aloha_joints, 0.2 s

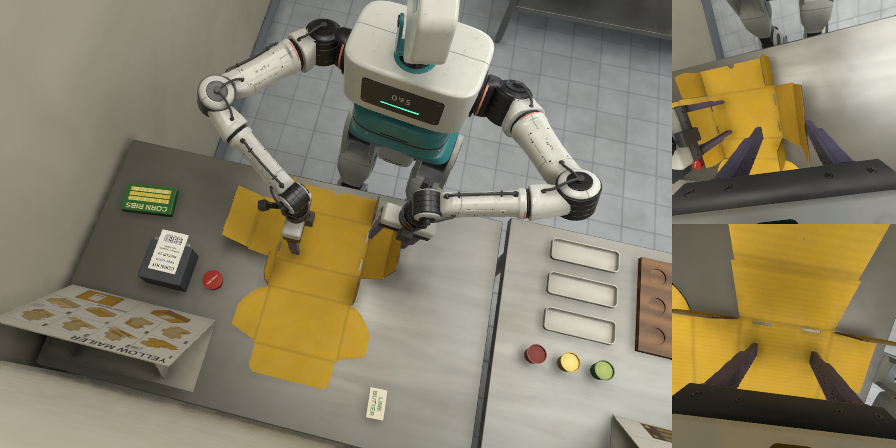R joints 97 36 -115 104 91 -68 -31, 437 -159 855, 0 0 -100, -99 -14 0, 96. L joints 114 38 -111 115 108 -65 80, 403 85 987, 4 -23 -97, -14 96 -23, 79. Torso joints 375. Base. Camera 872 119 2272, -33 -13 -93, -37 93 0
[1.993, 0.660, -1.932, 2.007, 1.878, -1.126, 1.389, 0.62, 1.698, 0.622, -2.014, 1.817, 1.585, -1.191, -0.546, 0.75, 0.375, 0.000, 0.000, 0.000]

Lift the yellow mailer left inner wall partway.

[1.996, 0.542, -1.902, 1.926, 1.917, -1.141, 1.424, 0.62, 1.676, 0.618, -2.028, 1.810, 1.563, -1.167, -0.541, 0.75, 0.375, 0.000, 0.000, 0.000]
